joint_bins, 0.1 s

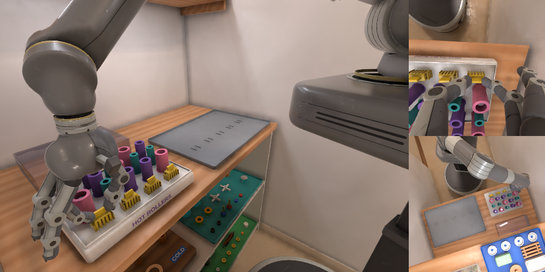R joints -39 55 38 97 -59 48 -26, 280 542 86, -1 5 -100, -40 92 5, 19, tips 0 -23 176, 30 95 176, 0 20 178, -30 94 176. Torso joints 862. Base. Camera -97 494 392, 79 -44 -43, -49 -87 -2

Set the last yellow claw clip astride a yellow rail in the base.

128 128 128 128 128 128 128 7 128 127 129 128 128 128 128 129 129 128 128 128 128 128 128 128
